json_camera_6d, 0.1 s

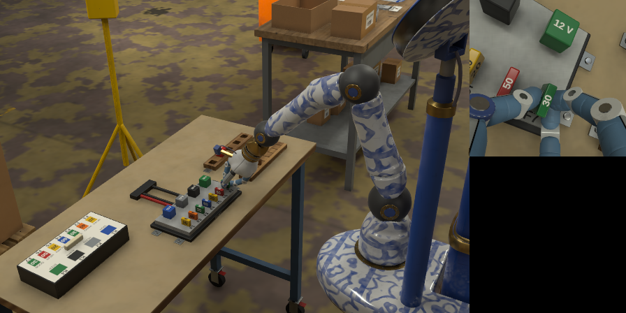R -23 81 1802, -45 58 68, 54 -43 72, 2, tips 0 -14 145, 6 5 144, -3 5 144. Base. Camera 1023, -3 -86 -50
{"arm": {"position": [-0.023, 0.081, 1.802], "rotation": [-0.709, -0.695, 0.119, 0.542, -0.429, 0.723], "gripper": 0.002, "thumb": [0.000, -0.014, 0.145], "index": [0.006, 0.005, 0.144], "middle": [-0.003, 0.005, 0.144]}, "base": [0.000, 0.000, 0.000]}

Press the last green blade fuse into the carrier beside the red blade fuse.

{"arm": {"position": [-0.023, 0.086, 1.805], "rotation": [-0.712, -0.692, 0.121, 0.541, -0.430, 0.722], "gripper": 0.050, "thumb": [0.000, 0.023, 0.115], "index": [-0.033, -0.018, 0.096], "middle": [0.034, -0.019, 0.095]}, "base": [0.000, 0.000, 0.000]}
